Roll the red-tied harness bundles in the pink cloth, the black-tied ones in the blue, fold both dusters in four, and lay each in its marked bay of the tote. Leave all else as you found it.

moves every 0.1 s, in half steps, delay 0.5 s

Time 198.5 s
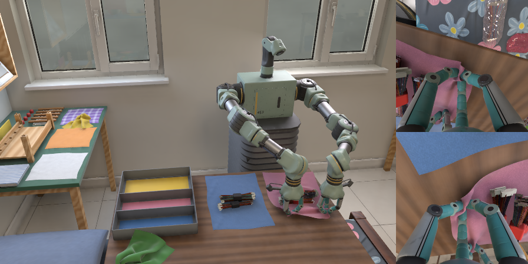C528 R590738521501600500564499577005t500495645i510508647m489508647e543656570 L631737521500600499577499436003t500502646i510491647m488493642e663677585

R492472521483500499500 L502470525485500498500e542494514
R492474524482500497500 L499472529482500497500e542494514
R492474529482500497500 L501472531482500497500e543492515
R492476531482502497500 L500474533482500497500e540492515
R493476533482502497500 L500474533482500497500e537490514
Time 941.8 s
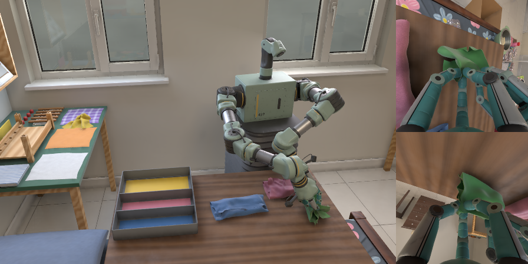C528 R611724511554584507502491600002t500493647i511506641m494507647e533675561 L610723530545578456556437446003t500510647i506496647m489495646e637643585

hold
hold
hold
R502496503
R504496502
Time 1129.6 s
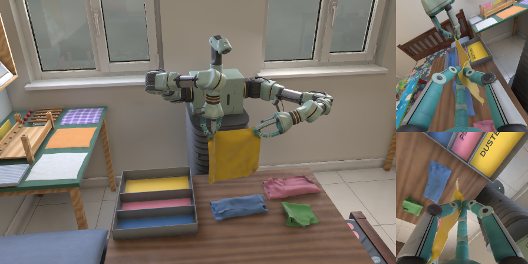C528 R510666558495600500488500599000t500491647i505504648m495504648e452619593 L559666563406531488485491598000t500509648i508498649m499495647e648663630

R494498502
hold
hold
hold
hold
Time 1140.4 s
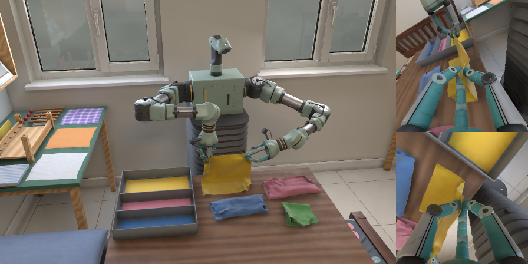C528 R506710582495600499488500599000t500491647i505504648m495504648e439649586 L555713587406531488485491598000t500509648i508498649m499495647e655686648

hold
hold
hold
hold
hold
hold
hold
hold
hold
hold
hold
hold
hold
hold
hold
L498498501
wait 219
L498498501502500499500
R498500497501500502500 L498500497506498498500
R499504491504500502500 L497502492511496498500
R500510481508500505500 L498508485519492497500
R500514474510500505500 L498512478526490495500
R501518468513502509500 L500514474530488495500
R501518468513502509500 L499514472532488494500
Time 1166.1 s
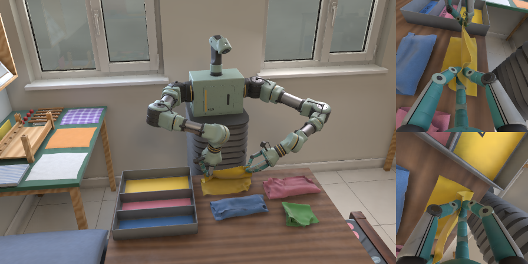C528 R507721568481595524493475596000t500491647i505504647m495504648e455653582 L555723576416553488456445571000t500509648i508498649m498495647e650677634

R498526482511502502500 L495518484524480482500
R498526482511502502500 L495518484524480482500
R498524482510502501500 L493518485523480480500
R498522485510502501500 L494516487520482483500
R498518489507502500500 L495512492515486486500
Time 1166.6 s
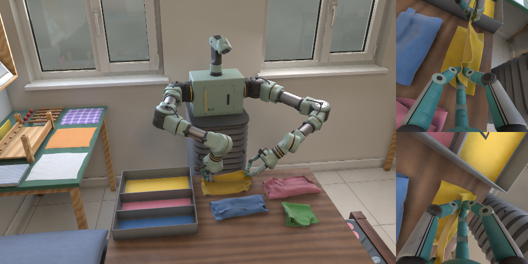C528 R507726564477592533495465594000t500491647i505504647m495504648e461656581 L555727572424565490441439552000t500509648i508498649m498495647e646672628

L497506495509490492500
hold
R498498501
hold
hold
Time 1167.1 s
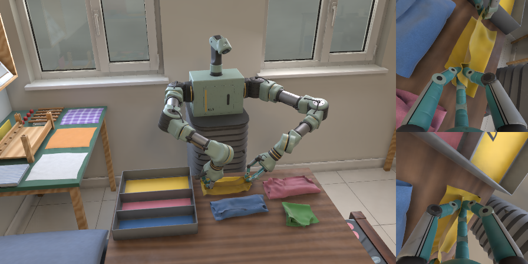C528 R506731561477589540497459591000t500491647i505504647m495504648e467660581 L554731569433573491429439536000t500509648i507497649m497495647e641667622

hold
hold
hold
hold
hold
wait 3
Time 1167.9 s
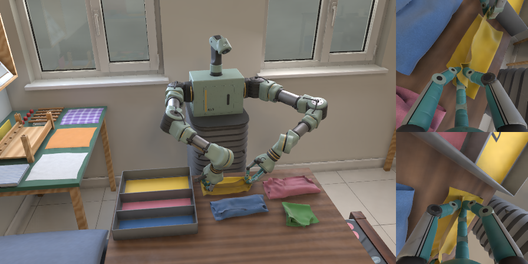C528 R506732560477588541497458591000t500491647i505504647m495504648e468660581 L554732569435575491427440532000t500509648i507497649m497495647e640666622

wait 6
R498502501 L498500501502500499500
R497506499503500501500 L499504498503498498500
R498512497 L498508497506496494500
R496516493506502501500 L498512494507492493500
R495520492506502501500 L499514491508490490500
R493522493506502501500 L499514491508490490500
R495518496504500500500 L500512493506492491500
R495514496504500500500 L500508496506494494500
hold
hold
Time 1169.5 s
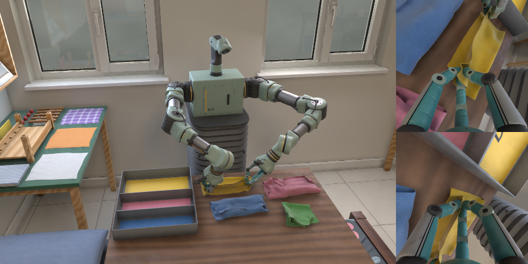C528 R506735559477587543498456590000t500491647i505504647m495504648e471662581 L555734568437577492424441527000t500509648i507497649m497496647e639666620

L498500501
hold
hold
hold
hold
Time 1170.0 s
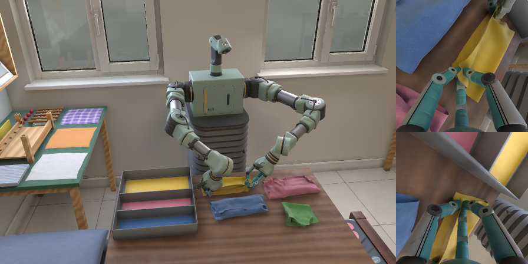C528 R506737558477586545498453588000t500491647i505504647m495504648e474665581 L555736566440580493421443522000t500509648i507497649m497496647e637665618

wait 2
Rt500524485i472483476m527483476 Lt500486492i482509488m513510490
Rt500511492i486491488m513492488 Lt500495496i492503493m503504495
Rt500496498i505501497m495502497 Lt500506498i505496497m491497499
Rt500491499i511505499m489505499 Lt500509499i509493498m487495500
Rt500490500i513506500m487506500 Lt500510499i510493499m485495501
Rt500492501 Lt500506500i508495500m491496501
Rt500497501i504502501m496502501 Lt500502500i503498500m496499500
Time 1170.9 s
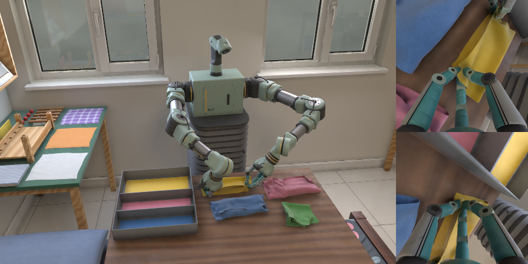C528 R506738557477586545498453588000t500490647i505504647m495504647e474665581 L555736566441580493421443522000t500510648i508497648m497495646e637665618

Rt500498501 L499496503
R499498503t500498501 Lm501500500
R499496503 L498494501
Rm501500500
R498494504t500497501
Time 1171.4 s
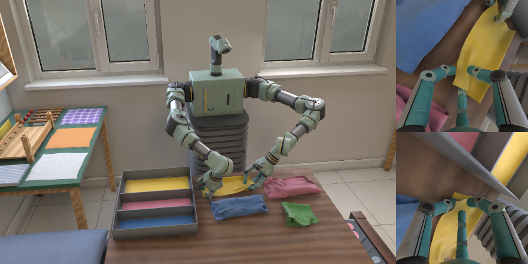C528 R506737557477586545498453588022t500482646i517510647m483510647e474665581 L555736566441580493421443522023t500520647i517490646m483491646e637665618

R498494504t500498501
R498492504 L499494503
Rt500499501
hold
Rt500501500
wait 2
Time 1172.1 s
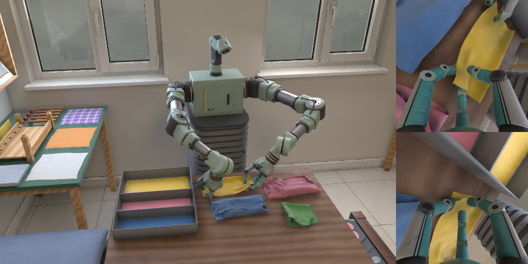C528 R506737557477586545498453588023t500480647i517510647m484510647e474664581 L555736566441580493421443522023t500520647i517490646m484490647e637665618

R499492491t500501499 L510494501
R501484480 L523488499
R502472470497500499500 L538478497501500497500
R504460469496500498500 L547468499500500496500
R500446478487498491500 L547454503501500487500
R498432489479496485500 L541440509502500477500e499430503
R494424499471496481500 L533430514504498469500
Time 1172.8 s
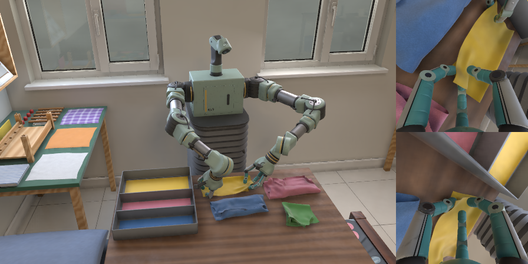C528 R506736557477586545498453588022t500481647i517510647m484510647e475664581 L555736566441580493421443522023t500520647i517490646m484490647e637665619

R493422504468496480500 L524426518504496466500
R495424508469496482500 L517428520508488464500
R497430509473498484500 L515432524511480465500
R495438510474498486500 L511438528512472464500
R491442513475498487500 L507440533512468464500
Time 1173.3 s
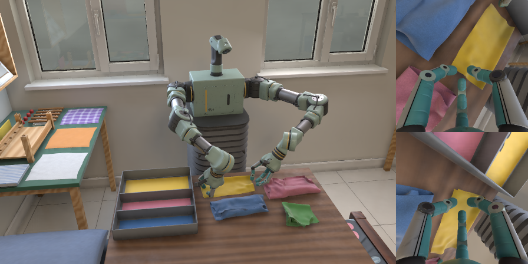C528 R507728551480590539495459591022t500481646i517510647m484510647e471657581 L565729566446584493417448521023t500520647i517490646m484490647e640656621

R486446516476498489500 L504442540512466464500
R484448520478500488500 L502444544512466464500
R484452522478500488500 L501448549512466464500
R482456524478500488500 L499452550512468466500
R484464522480498491500 L499460546509472470500
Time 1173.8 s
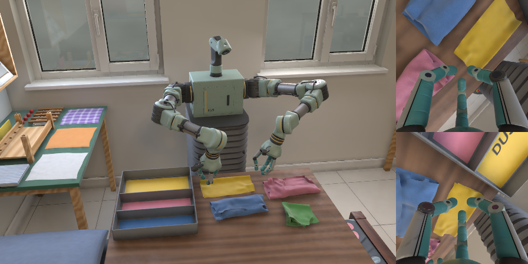C528 R506715552490597521490478597022t500481646i517510647m484510647e455648583 L569716570468594494406468509023t500520647i517490646m484490647e635638621

R486474519484498494500 L498468537507478477500
R491484513 L497480525505486485500
R497492507496500498500
hold
R501496502
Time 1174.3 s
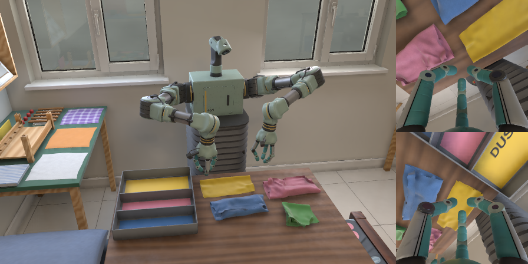C528 R503705555498600504488496599022t500481646i517510647m484510647e442644587 L570706580493600498402493484023t500520647i517490646m484490647e627623621

hold
hold
R488494503t500491500i507504500m492504500 L486500500t500509500i508496500m492496500
R473492503t500486500i512507500m488507500 L470504493500502500500t500513500i512494500m488493500
R453488501 L445510485500506500500t500512500
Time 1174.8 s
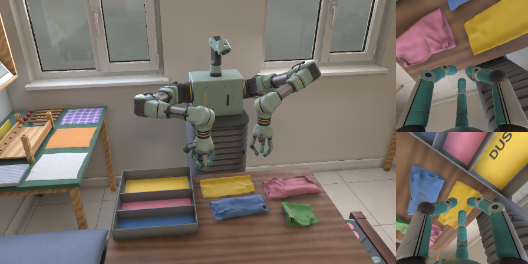C528 R502704556500600500487500599022t500481646i517510647m484510647e439643588 L570703583500600500403500478023t500520647i517490646m484490647e624620621

R439486501i507504500 L428514480500508500500m493496500
R429484500 L415520478500508500500
R425482501 L409524477500508500500
R423482502 L409530477500508500500
R426482503 L412532478500508500500
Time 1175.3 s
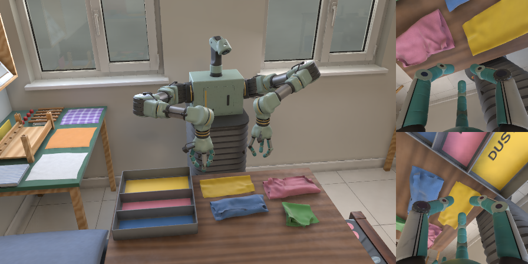C528 R498703556500600500487500599046t500468646i527516647m473516647e436643589 L565704581500600500402500479046t500532647i527485646m474485647e621620619

R426484503 L415534478498508501500e419528455
R427484501 L418536479498508501500
R425486501 L415542478
R423486502 L412548478
R421486503 L408556478
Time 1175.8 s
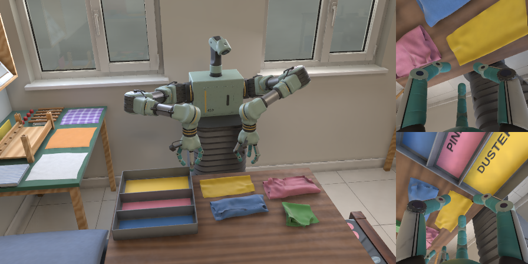C528 R484700556500600500488500599050t500467646i529516647m472517647e425641594 L548710576501600501401501484050t500533647i529484646m472484647e606624609

R421486503 L409558480
R427488504 L417560482
R434488504 L428560484
R447490503 L448558489
R461492502 L468554494
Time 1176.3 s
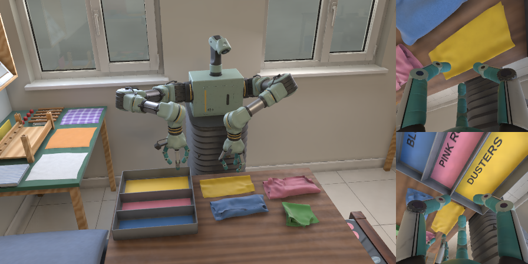C528 R470698556500600500487500599050t500467646i529516647m472517647e415640601 L533718572500600500401500487050t500533647i529484646m472484647e590631602

R474496500 L483548499
R481496500 L493542500
R487496501 L497538502
R491496501 L498534501
L499528503
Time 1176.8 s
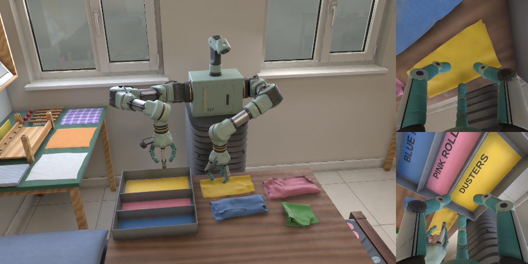C528 R457696556500600500487500599050t500467646i529516647m472517647e408640607 L519731568500600500401500487050t500533647i529484646m472484647e576641597

R498496501 L501520502
hold
L502504503
L502500503
R502498503 Li500499501
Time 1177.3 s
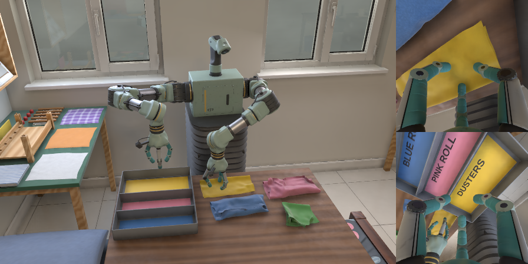C528 R454696555500600500488500599050t500467646i529516647m472517647e407640608 L518738568500600500401500487050t500533647i529484646m472484647e574647596

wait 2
L509500503m499500500
L516500506
L526500507
L533500510
L534500509i501498501
L531500508m500499501
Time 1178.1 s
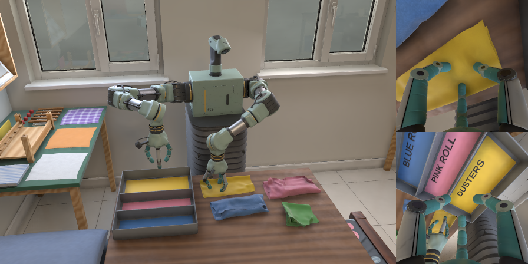C528 R454696555500600500488500599050t500467646i529516647m472517647e407640608 L518739568500600500401500487050t500533647i528484647m472484646e574648596

L525500505
L519500504
L512494504
L507486503i502497500m499498500
L500476500
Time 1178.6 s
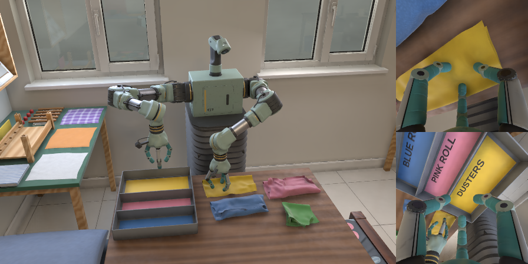C528 R454696556500600500488500599050t500467646i529516647m472517647e407640608 L523739569500600500401500488049t500533647i528484647m471484646e579647596

L493468497
L483468496i500501500m500501500
L471472495i499502500
L455478493
L441482490
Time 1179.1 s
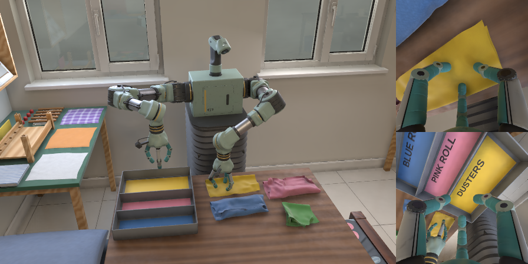C528 R454696555500600500488500599050t500467646i529516647m472517647e407640608 L525738569500600500401500487051t500533647i529482647m471483647e581645597

L440486491
L448490493
L466492496
hold
hold
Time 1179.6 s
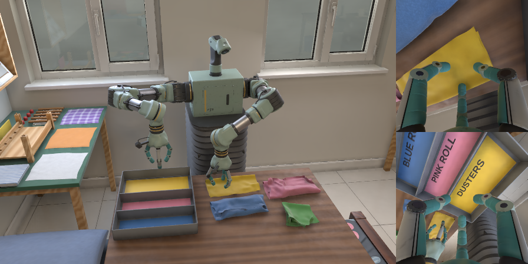C528 R454696555500600500488500599050t500467646i529516647m472517647e407640608 L519733568500600500401500487050t500533647i529483647m471484647e575644597

hold
hold
hold
hold
hold
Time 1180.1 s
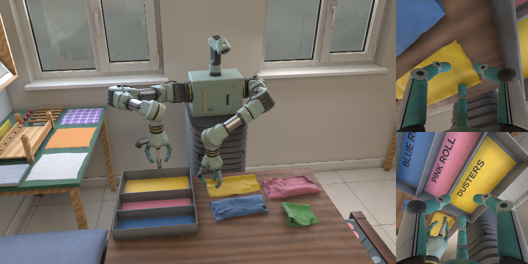C528 R454696555500600500488500599050t500467646i529516647m472517647e407640608 L511732566500600500401500488050t500533647i529484647m471484647e569645597

L504498502
L506498501
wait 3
L498502501t500498500i498501500m502501500
L494506502t500497499i495502499m505502499
L488514500t500498500i498501500m502501500
L486520500
L487526499
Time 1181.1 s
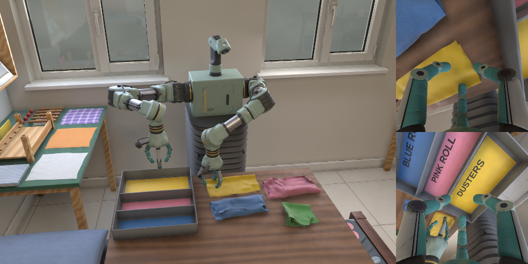C528 R454696555500600500488500599050t500467646i529516647m472517647e407640608 L512732566500600500401500487050t500533647i529484647m471484647e569645597

L493526500
L498524501
L501522502
L501514502
hold
